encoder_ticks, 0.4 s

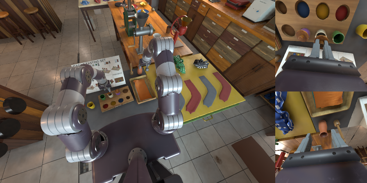R joints 9 46 9 84 8 21 -15, 602 -264 190, 35 -1 -94, 1 100 0, 66. L joints -10 29 49 67 0 34 10, 481 113 118, 1 0 -100, 1 100 0, 15. Torso joints 825. Base. Camera 7 -20 844, 47 -14 -87, -30 -96 0
2150,2568,2156,3000,2134,2289,1876,66,1932,2383,2603,2811,2047,2438,2158,15,825,0,0,2048

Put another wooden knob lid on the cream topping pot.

2150,2568,2156,2999,2134,2290,1876,66,1931,2393,2603,2805,2047,2434,2158,12,825,0,0,2048
